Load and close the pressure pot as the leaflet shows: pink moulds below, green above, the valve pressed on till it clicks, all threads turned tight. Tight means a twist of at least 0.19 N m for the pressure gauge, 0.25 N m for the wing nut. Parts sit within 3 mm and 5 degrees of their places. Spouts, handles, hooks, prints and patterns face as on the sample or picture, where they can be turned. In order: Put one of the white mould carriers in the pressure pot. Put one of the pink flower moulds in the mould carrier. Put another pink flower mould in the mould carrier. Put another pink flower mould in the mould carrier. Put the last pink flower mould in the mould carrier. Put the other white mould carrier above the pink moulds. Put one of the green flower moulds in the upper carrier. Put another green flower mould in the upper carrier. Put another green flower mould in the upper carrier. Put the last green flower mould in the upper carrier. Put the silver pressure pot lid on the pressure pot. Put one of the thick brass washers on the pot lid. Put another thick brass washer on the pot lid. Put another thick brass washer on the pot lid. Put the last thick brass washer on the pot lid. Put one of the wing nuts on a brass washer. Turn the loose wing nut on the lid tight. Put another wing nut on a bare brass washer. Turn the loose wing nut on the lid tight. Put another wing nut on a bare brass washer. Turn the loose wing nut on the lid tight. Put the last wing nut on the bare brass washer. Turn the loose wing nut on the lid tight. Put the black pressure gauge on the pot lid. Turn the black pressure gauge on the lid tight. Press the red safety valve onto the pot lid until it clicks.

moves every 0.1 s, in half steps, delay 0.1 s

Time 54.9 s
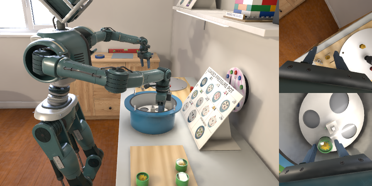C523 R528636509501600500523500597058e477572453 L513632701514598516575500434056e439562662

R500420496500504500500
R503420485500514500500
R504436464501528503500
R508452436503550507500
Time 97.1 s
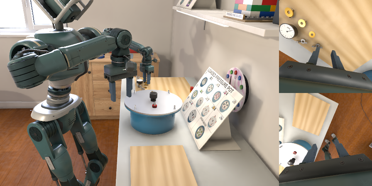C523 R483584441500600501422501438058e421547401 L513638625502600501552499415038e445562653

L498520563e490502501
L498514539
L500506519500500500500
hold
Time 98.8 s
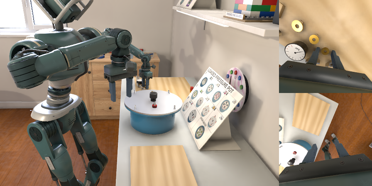C523 R483585441500600501422500438058e421547401 L511653639500600500552500415038e447562653

hold
hold
hold
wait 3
L501486498
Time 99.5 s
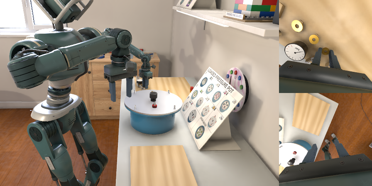C523 R483585441500600501422500438058e421547401 L511653639500600500552500415025e447562653

L503470495
L506450480
L512436460
L521438435
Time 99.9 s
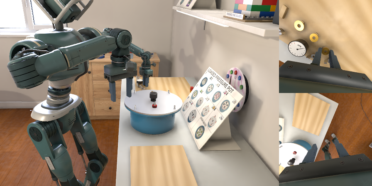C523 R483585441500600501422500438058e421547401 L512647638500600500552500415025e445562653

L526448412
L528456401
L529460400
L530462398
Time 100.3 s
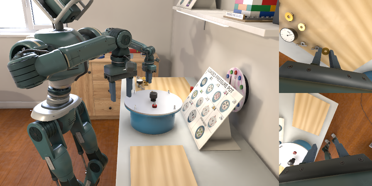C523 R483585441500600501422500438058e421547401 L517635621500600500552500415025e451562652

L530462398
L529462400
L529462400
Re500502500 L529460400e574488455
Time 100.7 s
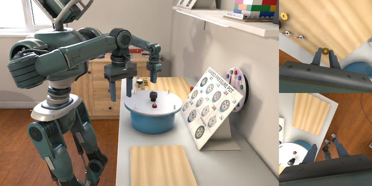C523 R483585441500600501422500438058e421547401 L523627600500600500552500415025e465562646

L531460401
L531460401
L529464400
L529462400
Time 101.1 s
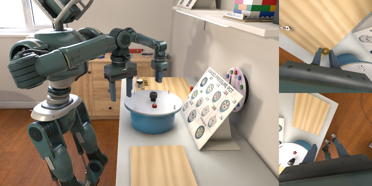C523 R483584441500600501422500438058e421547401 L530618579500600500552500415025e481559636

L529462400
L529460400
L530462402
L524468415e539476425
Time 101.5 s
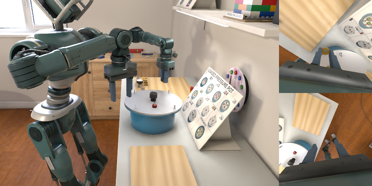C523 R483585441500600501422500438058e421547401 L536610558500600500552500415025e495556620

L519480434e527480439
L512496460e516496465
L506510480e508506484
L503514495
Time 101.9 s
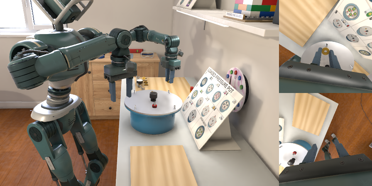C523 R483584441500600501422501438058e421547401 L540606543500600500552500415025e502553607

hold
hold
hold
L497510501
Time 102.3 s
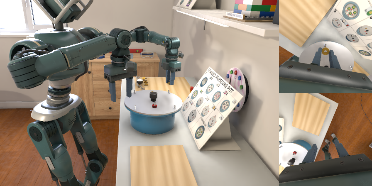C523 R483585441500600501422500438058e421547401 L541607542500600500552500415025e502553607

L497522501
L496536502
L497542501
L497536501
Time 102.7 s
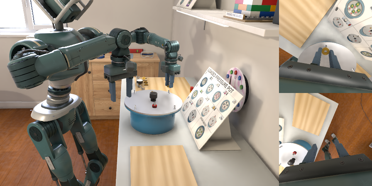C523 R483585441500600501422500438058e421547401 L540613542500600500552500415025e502555607

L498526499
L500520500
L500520500
L500522500
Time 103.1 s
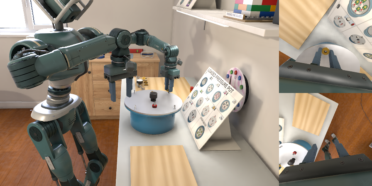C523 R483585441500600501422500438058e421547401 L540618542500600500552500415025e502558607

L500520500
L500512500
hold
hold
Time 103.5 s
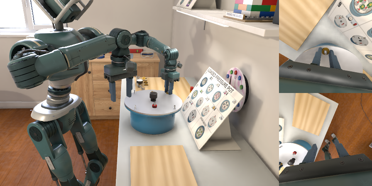C523 R483585441500600501422500438058e421547401 L540622542500600500552500415025e502559607

L500500500500500500513
hold
hold
hold
hold
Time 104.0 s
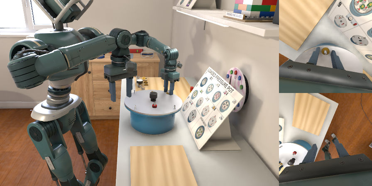C523 R483585441500600501422500438058e421547401 L540622542500600500552500415038e502559607

hold
L500488500
L499474502
L498460511
L494456525500502500500
L489470547500506500500
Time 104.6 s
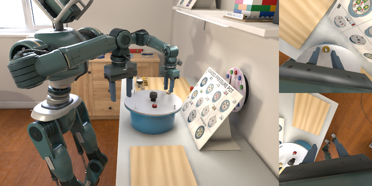C523 R483585441500600501422500438058e421547401 L540617543500600500552500415038e502558608

L483490570500510500500
L480510590500512500500
L477524599500514500500
L474530602500514500500
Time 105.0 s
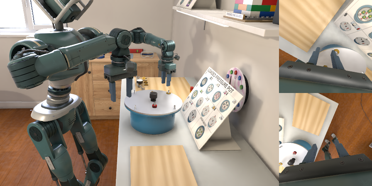C523 R483585441500600501422500438058e421547401 L537614557500600500547499412038e495557620

L474530602500514500500
L476532604502514501500
L476532604502514501500
L476532604500514500500
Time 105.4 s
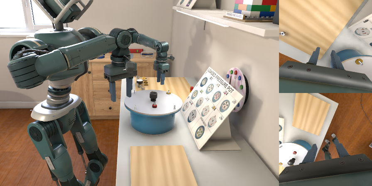C523 R483585441500600501422501438058e421547401 L531620579501600500537500407038e482560635

L474532602500514500500
L475530601500514500500
L474530602502514501500
L476530604500514500500
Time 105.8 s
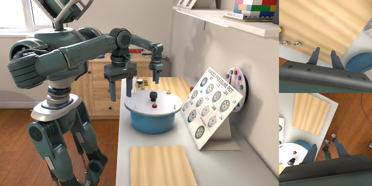C523 R483585441500600501422501438058e421547401 L526627600501600500527499404038e466562646

L476532604500514500500e437504524
Re502502501 L477532602500514500500e441508521
L475530601500514500500
L477528602500514500500
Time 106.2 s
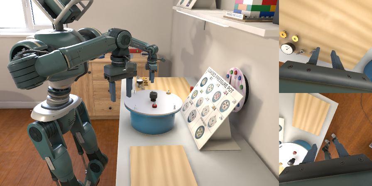C523 R483585441500600501422500438058e421548401 L520634622500600500517500402038e453562651

L474530602502514501500
L477530595502512501500
L480526582500510500500
Re500498500 L487518561500508500500e483504504
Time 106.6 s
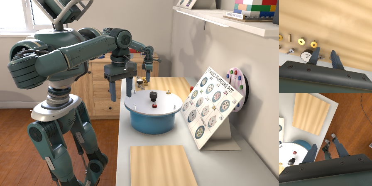C523 R483584441500600501422500438058e421547401 L515640643500600500508500400038e444562653

L491510540501506498500
L496504517
hold
hold
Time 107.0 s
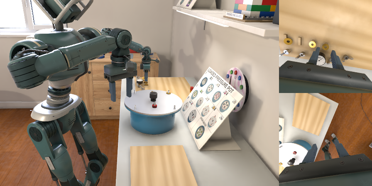C523 R483585441500600501422500438058e421547401 L513643652501600500503500400038e442562654

hold
L502510501
L503518499501500503500
L503526499
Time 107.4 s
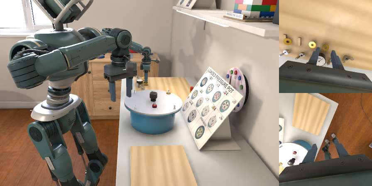C523 R483585441500600501422500438058e421547401 L513644652501600500503500400038e442562654

L503528499
L502526501
L500520500
L500512500
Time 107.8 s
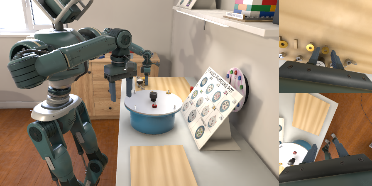C523 R483585441500600501422500438058e421547401 L513650652500600500503500400038e446562653

hold
L500500500
L500500500500502500462
hold
L500500500500500500500
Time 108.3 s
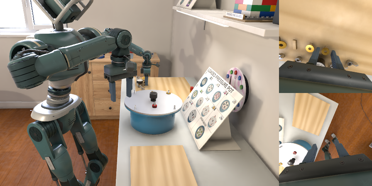C523 R483585441500600501422500438058e421547401 L513651652500600500503500400038e446562653

hold
hold
hold
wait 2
L501486498
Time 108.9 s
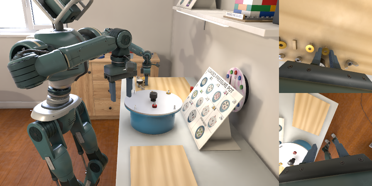C523 R483585441500600501422500438058e421547401 L513651652500600500503500400025e446562653

L502470494
L505448477
L509434456
L514440426499500502500e504502498
